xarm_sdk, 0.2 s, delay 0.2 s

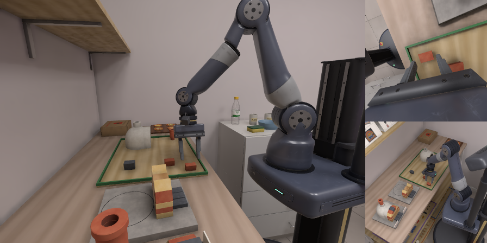R 394 -123 59, 2 22 -97, 99 -12 0, 52. Base. Camera 592 465 335, -27 -94 -22, -96 28 -1
arm.set_servo_cartesian([393.6, -123.4, 59.4, -179.8, -12.9, 83.3])
arm.set_gripper_position(402)
base.move(0.0, 0.0, 0.0)

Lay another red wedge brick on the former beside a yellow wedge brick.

arm.set_servo_cartesian([393.7, -121.9, 46.0, -179.8, -12.9, 83.3])
base.move(0.1, -0.1, 0.0)
